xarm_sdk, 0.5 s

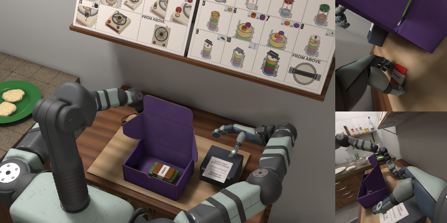R 549 -196 195, -65 58 -49, 67 75 -1, 81, tips 13 -15 101, 18 94 102, 3 94 103, -11 94 100. L 637 62 30, 20 -1 -98, 5 100 0, 68, tips 13 0 104, 18 -80 105, 4 -80 105, -11 -81 102. Base. Camera -416 -463 1286, 65 31 -69, 43 -91 -1
right.set_servo_cartesian([549.3, -195.9, 194.6, -179.1, -60.5, 137.5])
right.set_gripper_position(850)
right.move_thumb(13.1, -15.1, 100.9)
right.move_index(17.6, 93.8, 102.0)
right.move_middle(3.1, 94.1, 103.0)
right.move_ring(-10.7, 94.1, 100.0)
left.set_servo_cartesian([636.7, 62.5, 30.0, -179.9, 11.6, 177.3])
left.set_gripper_position(713)
left.move_thumb(12.7, 0.1, 104.1)
left.move_index(17.7, -80.0, 105.4)
left.move_middle(3.5, -80.3, 104.9)
left.move_ring(-10.7, -80.6, 102.0)
base.move(0.0, 0.0, 0.0)

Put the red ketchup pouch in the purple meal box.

right.set_servo_cartesian([548.7, -195.9, 194.9, -179.1, -60.5, 137.5])
right.move_thumb(12.9, -15.1, 101.0)
right.move_middle(3.2, 93.4, 102.8)
right.move_ring(-10.6, 94.2, 99.9)
left.set_servo_cartesian([636.4, 62.7, 18.0, -179.9, 11.6, 177.3])
left.set_gripper_position(681)
left.move_thumb(12.7, -0.9, 104.1)
left.move_index(17.7, -78.0, 105.4)
left.move_middle(3.5, -78.3, 104.9)
left.move_ring(-10.7, -78.5, 102.0)
base.move(0.0, -0.2, 0.0)
